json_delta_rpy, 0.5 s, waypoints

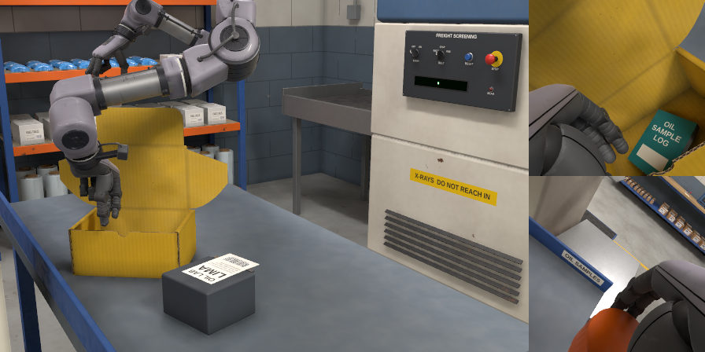R 360 -240 310, 0 0 -100, 90 44 0, 59, tips 14 10 124, 24 83 126, 5 85 125, -12 43 55, -28 40 51. L 317 406 126, 0 -1 -100, 19 98 0, 27, tips 15 -25 124, 22 -67 125, 5 -67 125, -11 -41 66, -27 -37 59. Base. Camera 176 1580 505, -14 -96 -26, -99 14 -1

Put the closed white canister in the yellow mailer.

{"right": {"position": {"x": -0.2, "y": -0.1, "z": 0.3}, "grip": 0.45, "thumb": {"thumb_x": 3.6, "thumb_y": 39.0, "thumb_z": -9.0}, "index": {"index_x": -1.0, "index_y": -18.8, "index_z": -2.2}, "middle": {"middle_x": 0.0, "middle_y": -20.1, "middle_z": -5.5}, "ring": {"ring_x": 0.2, "ring_y": -0.4, "ring_z": 0.3}, "little": {"little_x": 0.2, "little_y": 0.1, "little_z": 0.0}}, "left": {"position": {"x": 4.4, "y": 5.8, "z": -0.7}, "rotation": {"roll": 0.0, "pitch": 0.2, "yaw": -3.5}, "grip": 0.21, "thumb": {"thumb_x": 0.0, "thumb_y": -1.9, "thumb_z": 0.8}, "index": {"index_x": -0.1, "index_y": 0.3, "index_z": -0.2}, "middle": {"middle_x": 0.0, "middle_y": 0.5, "middle_z": -0.2}, "ring": {"ring_x": 0.0, "ring_y": 1.0, "ring_z": 0.0}, "little": {"little_x": 0.0, "little_y": 0.0, "little_z": 1.0}}}
